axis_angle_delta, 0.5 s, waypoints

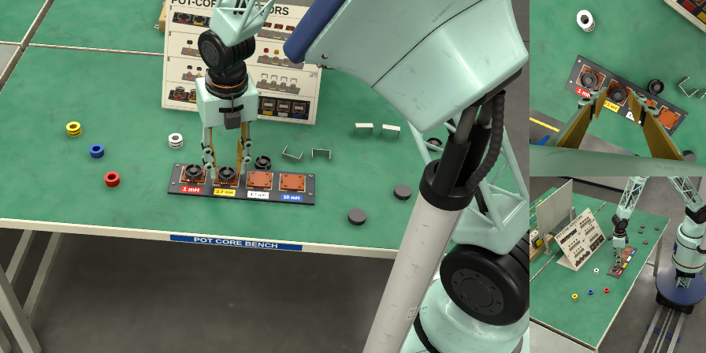R 582 310 55, 0 0 -100, 0 -100 0, 56. Base. Camera -373 542 1065, 65 -22 -73, -28 -96 5

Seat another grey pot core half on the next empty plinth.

position: 2.1 -7.2 2.3; rotation: -0.01 0.00 -1.00 9.7; gripper: 4.9
base: 0.0 0.0 0.0
